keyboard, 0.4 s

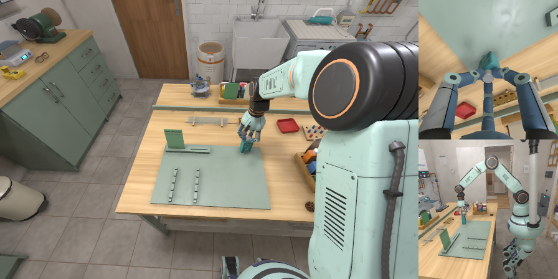R 175 568 460, 0 100 0, -44 0 90, 17, tips 0 -16 146, 14 8 146, -15 8 146. Base. Camera 683, 0 78 62, 100 0 0

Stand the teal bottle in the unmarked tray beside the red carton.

> d41 r43 s7 x15 thumb 0 2 -1 index -2 -1 -2 middle 2 -1 -1
